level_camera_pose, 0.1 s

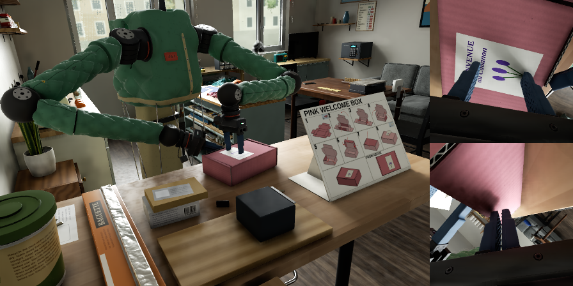R -7 462 1141, 93 36 8, -36 82 45, 4. L 52 437 1075, 6 100 -7, -63 9 77, 60. Base. Camera 526, -2 36 93, 100 5 0
R498616535593536508464582545004 L513609519506600493437509577060 B500500500

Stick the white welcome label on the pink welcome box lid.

R497614536593536508464582545007 L517604521506600492440510579086
